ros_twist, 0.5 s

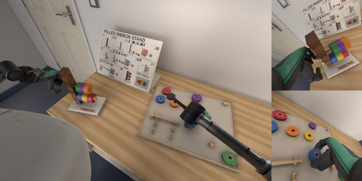R 536 -319 42, 1 3 -100, 76 -65 -1, 45, tips 15 16 124, 24 76 125, 6 76 125, -10 40 61, -21 40 55. L 560 318 137, -1 -18 -98, -100 5 0, 19, tips 17 -23 106, 17 -71 108, 7 -44 74, -10 -40 66, -21 -39 59. Base. Camera 178 -152 601, 67 17 -72, 20 -98 -4

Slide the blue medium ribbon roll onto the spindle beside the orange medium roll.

right_twist: {linear: {x: 0.013, y: 0.138, z: 0.091}, angular: {x: 0.57, y: 0.02, z: -0.03}}
right_gripper: {position: 0.030}
right_thumb: {thumb_x: 0.000, thumb_y: 0.002, thumb_z: -0.001}
right_index: {index_x: 0.000, index_y: 0.000, index_z: 0.000}
right_middle: {middle_x: 0.000, middle_y: 0.000, middle_z: 0.000}
right_ring: {ring_x: 0.000, ring_y: 0.002, ring_z: -0.008}
right_little: {little_x: -0.002, little_y: 0.001, little_z: -0.005}
left_twist: {linear: {x: 0.000, y: 0.000, z: 0.000}, angular: {x: 0.00, y: 0.00, z: 0.00}}
left_gripper: {position: 0.019}
left_thumb: {thumb_x: 0.000, thumb_y: 0.000, thumb_z: 0.000}
left_index: {index_x: 0.000, index_y: 0.000, index_z: 0.000}
left_middle: {middle_x: 0.000, middle_y: 0.000, middle_z: 0.000}
left_ring: {ring_x: 0.000, ring_y: 0.000, ring_z: 0.000}
left_little: {little_x: 0.000, little_y: 0.000, little_z: 0.000}
cmd_vel: {linear: {x: 0.000, y: 0.000}, angular: {z: 0.000}}
